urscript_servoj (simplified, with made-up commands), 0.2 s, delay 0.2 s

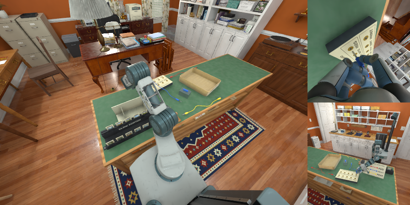R joints 18 -27 43 101 46 11 52, 705 -216 102, 36 -65 -66, 29 -60 75, 0, tips 0 19 132, 14 0 160, 0 -19 97, -12 0 159. Torso joints 580. Base. Head -30 50. Camera 7 125 754, 56 -32 -76, -49 -87 0
servoj([0.3174, -0.4711, 0.7421, 1.7604, 0.7964, 0.1911, 0.9064])
rq_move(255)
set_thumb([0.000, 0.019, 0.132])
set_index([0.014, 0.000, 0.160])
set_middle([0.000, -0.019, 0.097])
set_ring([-0.012, 0.000, 0.159])
set_torso([0.580])
set_base([0.000, 0.000, 0.0000])
set_head([-0.5161, 0.8647])

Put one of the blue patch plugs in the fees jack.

servoj([0.3155, -0.4680, 0.7858, 1.7574, 0.7929, 0.1564, 0.9376])
set_thumb([0.000, 0.026, 0.125])
set_index([-0.002, 0.000, 0.151])
set_middle([0.000, -0.023, 0.098])
set_ring([0.006, 0.000, 0.149])
set_base([0.000, 0.000, 0.0004])
